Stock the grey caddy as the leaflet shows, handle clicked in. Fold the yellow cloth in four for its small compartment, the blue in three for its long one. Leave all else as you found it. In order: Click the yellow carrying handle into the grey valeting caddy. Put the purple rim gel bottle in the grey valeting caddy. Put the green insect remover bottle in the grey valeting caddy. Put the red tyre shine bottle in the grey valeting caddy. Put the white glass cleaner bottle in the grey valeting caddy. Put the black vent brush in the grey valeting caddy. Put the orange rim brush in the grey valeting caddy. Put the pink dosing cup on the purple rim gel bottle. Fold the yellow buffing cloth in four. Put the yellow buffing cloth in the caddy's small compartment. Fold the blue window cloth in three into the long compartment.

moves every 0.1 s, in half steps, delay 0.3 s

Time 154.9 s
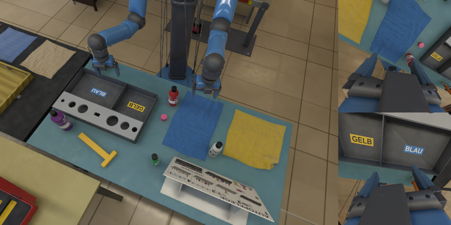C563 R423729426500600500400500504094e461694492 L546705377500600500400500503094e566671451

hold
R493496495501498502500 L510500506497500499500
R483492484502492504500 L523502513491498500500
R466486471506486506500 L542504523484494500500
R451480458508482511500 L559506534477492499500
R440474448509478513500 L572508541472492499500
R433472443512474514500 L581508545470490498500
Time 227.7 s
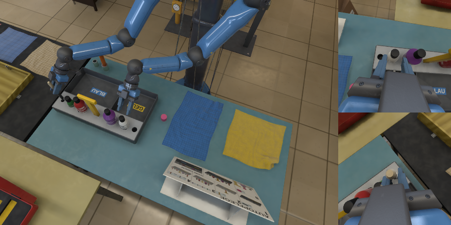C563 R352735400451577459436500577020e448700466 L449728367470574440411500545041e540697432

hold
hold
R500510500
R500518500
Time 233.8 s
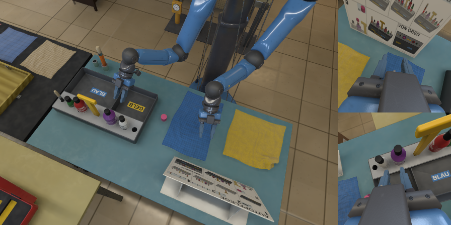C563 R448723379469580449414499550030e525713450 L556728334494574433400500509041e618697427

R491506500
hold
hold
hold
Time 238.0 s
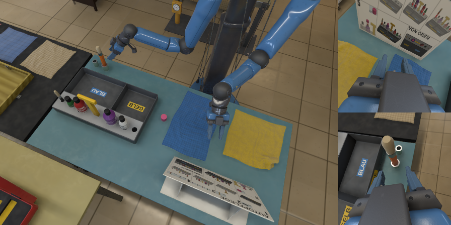C563 R414740471436577501501500600060e528715469 L560728333496574433400500507041e619697427

R462506499
R473502500
R485500501
hold
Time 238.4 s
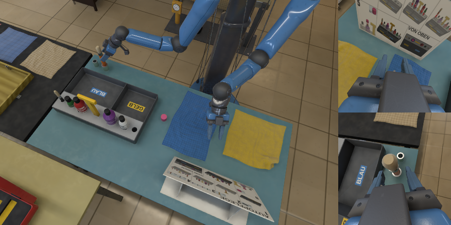C563 R402743471436577501501500600060e518712469 L559728333496574433400500507041e619697427

hold
R503500501500500500460
R503500501500500500460
R500500500500500500460
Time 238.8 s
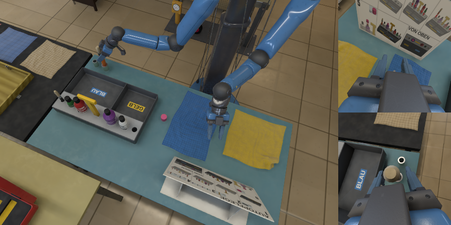C563 R400743471436577501501500600060e516711469 L560728333496574433400500507041e619697427

R500498500
R500498500500500500460
R500500500500500500460
R500500500500500500470
hold
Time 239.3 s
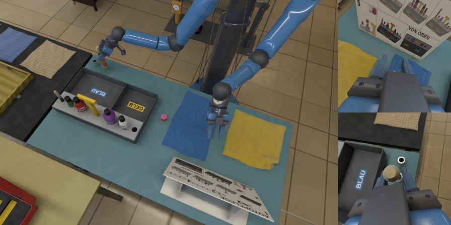C563 R400743471436577501501500600030e516711469 L560728333496574433400500507041e619697427

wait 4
R503502501
hold
hold
R500502500
hold
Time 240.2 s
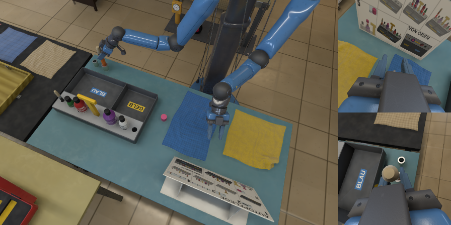C563 R400743471436576500501501600029e517711469 L560728333496574433400500507041e619697427

R500498500
R500484500
R500462500
R500438500
R504426494
R520430468501498502500
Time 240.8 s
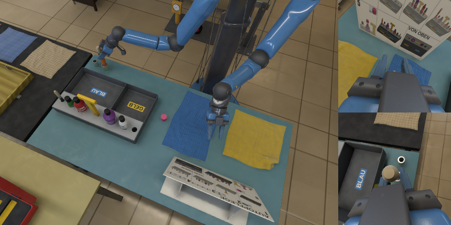C563 R400741471436577501501500600029e516711469 L560728333496574433400500507041e619697427

R540444440501496502500
R551458423500494500500
R554464415500494500500
R555470413500494500500
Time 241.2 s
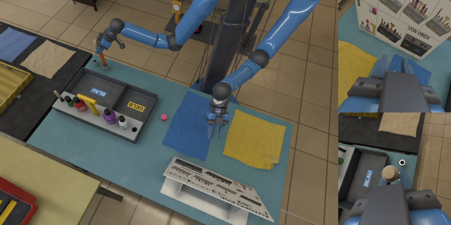C563 R403726466436576500500500600029e516711467 L560728333496574433400500507041e619697427

R558478414499494498500
R559486411499494498500
R559494411500494500500
R559500411500492500500
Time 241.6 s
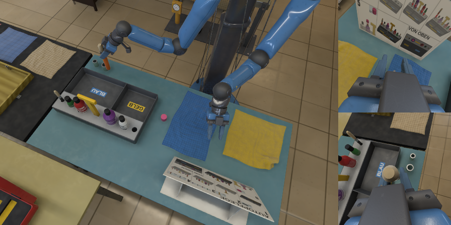C563 R414719450435576498497500600029e521713463 L560728333496574433400500507041e619697427

R559504411500492500500
R558506409500494500500
R559506411498494501500
R560508413497494499500
